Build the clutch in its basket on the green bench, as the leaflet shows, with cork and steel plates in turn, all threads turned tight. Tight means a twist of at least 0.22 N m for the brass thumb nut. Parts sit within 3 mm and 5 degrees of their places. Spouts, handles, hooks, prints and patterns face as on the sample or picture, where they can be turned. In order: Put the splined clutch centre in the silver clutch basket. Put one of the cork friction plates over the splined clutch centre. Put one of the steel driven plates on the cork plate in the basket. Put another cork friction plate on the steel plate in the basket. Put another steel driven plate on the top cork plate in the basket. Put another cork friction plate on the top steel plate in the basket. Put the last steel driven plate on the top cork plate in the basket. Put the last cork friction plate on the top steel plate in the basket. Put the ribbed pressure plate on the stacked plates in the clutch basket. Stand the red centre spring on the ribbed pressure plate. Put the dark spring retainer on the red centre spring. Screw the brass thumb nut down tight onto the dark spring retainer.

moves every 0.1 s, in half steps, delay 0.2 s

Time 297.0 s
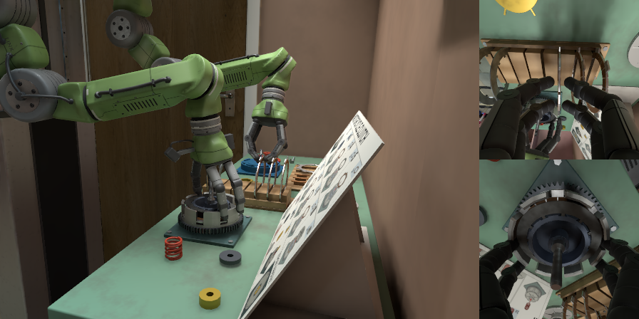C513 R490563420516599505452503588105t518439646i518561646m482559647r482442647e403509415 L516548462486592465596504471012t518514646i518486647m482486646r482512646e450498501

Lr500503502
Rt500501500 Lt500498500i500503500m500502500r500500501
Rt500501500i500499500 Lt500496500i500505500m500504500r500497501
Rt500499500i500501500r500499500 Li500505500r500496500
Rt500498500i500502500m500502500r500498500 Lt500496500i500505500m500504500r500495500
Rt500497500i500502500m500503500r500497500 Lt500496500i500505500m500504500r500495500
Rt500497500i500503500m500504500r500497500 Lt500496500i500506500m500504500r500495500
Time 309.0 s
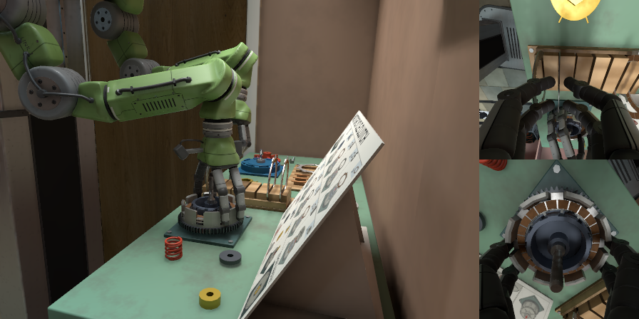C513 R490565420502600500452501588119t518432647i518567647m482562649r482439649e412508416 L493549467490597479596504471006t518511646i518489646m482488646r482512646e428499507

Rt500498500i500503500m500503500r500497500 Lt500496500i500504500m500504500r500496500
Rm500501500 Lt500496500i500504500m500504500r500496500
Rm500503499r500496499 Lt500496500i500502500m500504500r500495500
Rm500504499r500495499 Lt500496498i500506497m500505497r500494497
Rm500505499 Lt500488494i500518490m500517491r500483491
Rm500505499r500496499 Lt500481489i500529482m500528483r500473483
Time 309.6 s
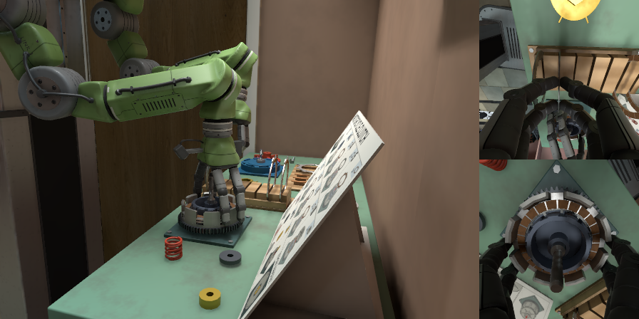C513 R490565420502600500452501588125t518429647i518570647m482566648r482433648e412508416 L493549467490597479596504471000t518506647i518492647m482493646r482507646e428499507

Rm500503499 Lt500480488i500530481m500530482r500471482
Rm500502499r500498499 Lm500529482r500472482
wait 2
R498488501 L497488499
R498476501 L499476498
R497456499502500499500 L500460500
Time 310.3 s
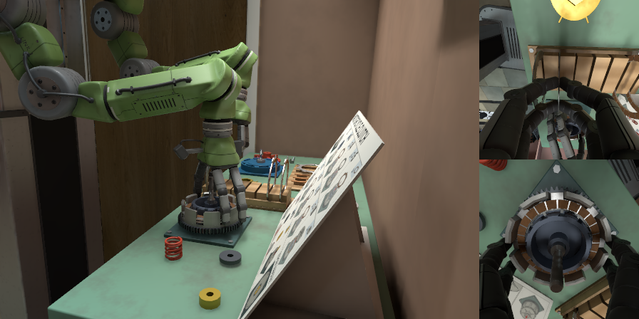C513 R490565420502600500452501588125t518429647i518570647m482570647r482429647e412508416 L493549467490597479596504471000t518505646i518494646m482494645r482505645e428499507

R496438501501500497500 L501442497
R491430501499498488500 L498426487
R483432504499498481500 L493418473
R472444505498496472500 L491418455498496504500
R464458508498494465500 L494424441495492506500
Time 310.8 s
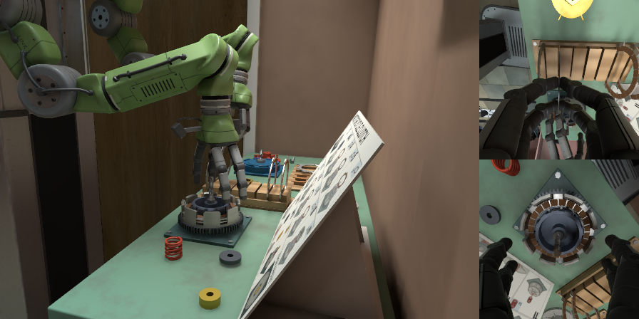C513 R489552420506600500452503587125t518429647i518570647m482571647r482429647e411507416 L494537466490597479596504471000t518505646i518494646m482494645r482505645e430494506

R462466509498494462500 L501440431492488510500
R467470513500496461500 L507458429489482515500
R481470518500496461500 L518476439485478517500
R497470524499494460500 L527492455484474519500
R510470529499494460500 L532502473482472520500
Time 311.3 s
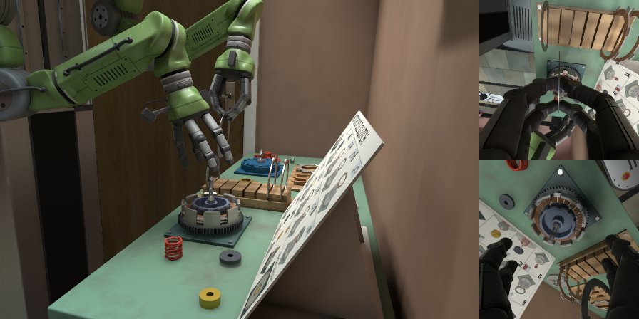C513 R482539423540592499452522585125t518429647i518570647m482571647r482429647e383509414 L494518448484594471598511482000t518505646i518494646m482494645r482505645e441482501

R520468532500494461500 L535506488482474520500
R523468533500494461500 L532504497485476517500
R523468533499494460500 L526502502489480512500e514490503
R522468531499496460500 L517502503493486507500
R522472529499496460500 L508500502495494503500
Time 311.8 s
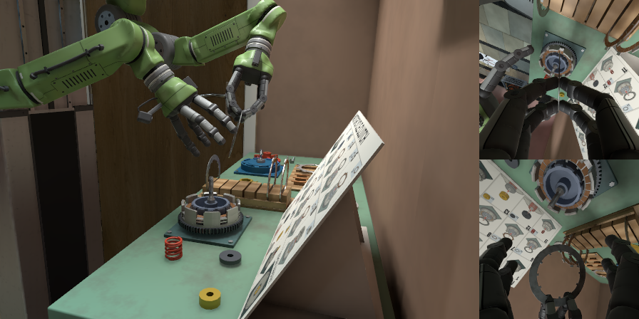C513 R486531430567574501458537583125t518429647i518570647m482571647r482429647e373508410 L502519442476586455596527501000t518505646i518494646m482494645r482505645e447482499

R524480525499494460500
R528488520499494460500 L500500500500498500500
R528496512498494465500 L498500501
R522504507498494472500
R514506503499498481500
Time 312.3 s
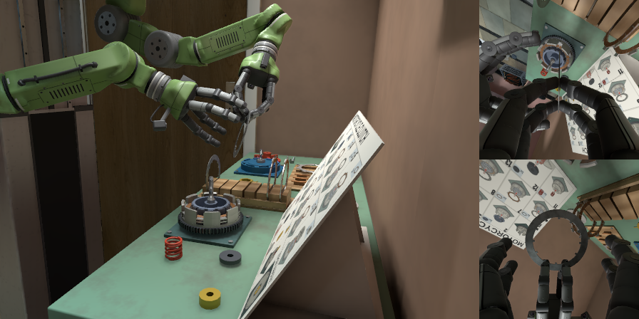C513 R495524437591542504472553580125t518429647i518570647m482571647r482429647e368507404 L505519442476584450595531506000t518505646i518494646m482494645r482505645e448481499

R508504502
R504500502501498497500
hold
hold
hold
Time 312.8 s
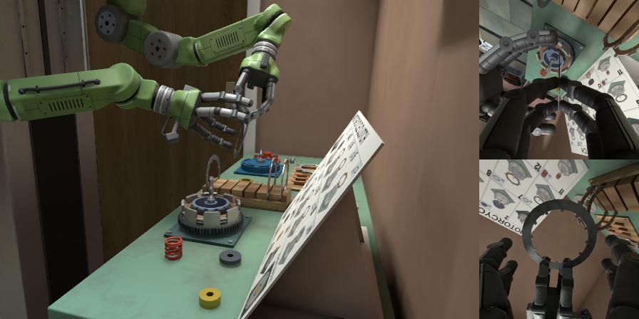C513 R498525438595531506476556580125t518429647i518570647m482571647r482429647e368508405 L504519442476584450595531506000t518505646i518494646m482494645r482505645e448481499

hold
R503502501499500498500t500503500i500499500m500498500r500502500
R508506502499500496500t500503501i500497501m500496501r500504501
R511506502499500496500t500511503i500484504m500484504r500516504
R511504502t500502499i500498499m500499499r500502499
R508502502t500507501i500490502m500489502r500511502
